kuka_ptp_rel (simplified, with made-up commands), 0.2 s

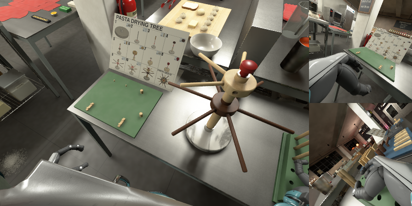R joints -5 52 -46 93 113 79 41, 392 -453 104, 100 2 0, 2 -100 0, 14, tips 17 27 106, 17 67 108, 6 44 74. L joints -43 69 -42 113 89 60 30, 202 324 61, 60 -62 -50, -71 -70 1, 54, tips 15 -12 124, 21 -81 125, 4 -81 125. Torso joints 388. Base. Camera 113 20 635, 56 16 -81, 27 -96 0

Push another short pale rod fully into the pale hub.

R: PTP_REL {A1 0.37, A2 -0.18, A3 0.06, A4 -0.25, A5 0.08, A6 -0.30, A7 -0.17}
R: GRIP(14.1)
